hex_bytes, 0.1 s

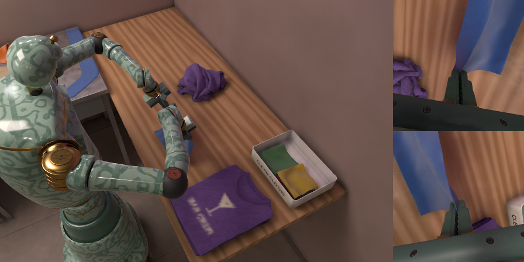R -67 1023 832, 27 91 31, 85 -38 36, 2. L -169 1034 1016, 37 93 10, -81 37 -45, 2. Base. Camera 1984, -3 77 64, 100 3 0

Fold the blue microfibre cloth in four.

7F482485C800800800FED7FA7E3856800800800FF9800800800
